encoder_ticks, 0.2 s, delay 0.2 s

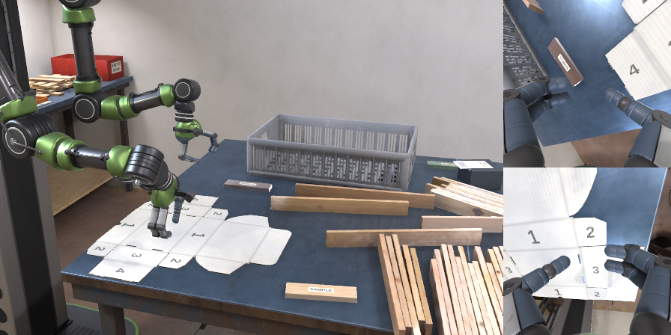R joints 3 20 72 48 -95 87, 583 -145 96, -1 14 -99, 5 -99 -14, 45, tips 0 -31 130, 12 31 130, -12 31 130. L joints 12 -6 113 14 -111 39, 464 299 135, 41 27 -87, -55 -68 -48, 45, tips 0 31 130, 12 -31 131, -12 -31 131. Torso joints 734. Base. Camera 1251 -1221 717, -36 87 -34, 93 38 -1
2081,2276,2862,2594,963,3042,45,0,-31,130,12,31,130,-12,31,130,2179,1976,3338,2205,781,2491,45,0,31,130,12,-31,131,-12,-31,131,734,0,0,2048

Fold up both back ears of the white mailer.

2081,2275,2869,2594,959,3047,45,0,-31,129,12,30,131,-12,30,131,2180,1978,3343,2205,775,2492,45,0,31,129,12,-31,131,-12,-31,131,691,0,0,2048
